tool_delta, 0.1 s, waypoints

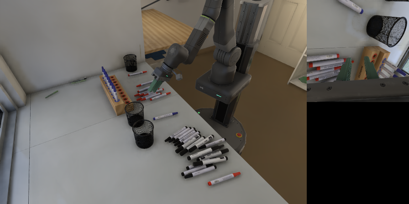R -30 579 770, -57 80 -21, -54 -55 -63, 28. Base. Camera 1503, -3 65 76, 100 4 0

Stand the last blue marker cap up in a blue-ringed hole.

R515498497500499487500 B500500500
